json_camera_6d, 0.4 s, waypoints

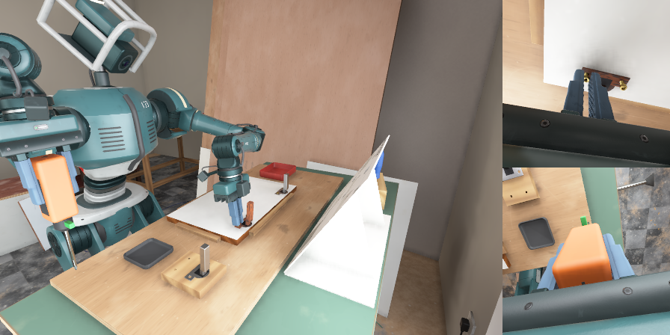R -329 40 444, 12 96 25, -51 28 -81, 42. L -38 147 743, 13 97 22, 51 -26 82, 8. Base. Camera 430, -1 -95 -32
{"right": {"position": [-0.329, 0.040, 0.444], "rotation": [0.851, 0.033, -0.523, -0.511, 0.279, -0.813], "gripper": 0.042}, "left": {"position": [-0.038, 0.147, 0.743], "rotation": [-0.852, -0.005, 0.523, 0.506, -0.260, 0.822], "gripper": 0.008}, "base": [0.000, 0.000, 0.000]}

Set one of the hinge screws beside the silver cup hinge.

{"right": {"position": [-0.329, 0.039, 0.444], "rotation": [0.851, 0.032, -0.524, -0.511, 0.279, -0.813], "gripper": 0.032}, "left": {"position": [-0.068, 0.137, 0.701], "rotation": [-0.852, -0.005, 0.524, 0.507, -0.258, 0.822], "gripper": 0.000}, "base": [0.000, 0.000, 0.000]}
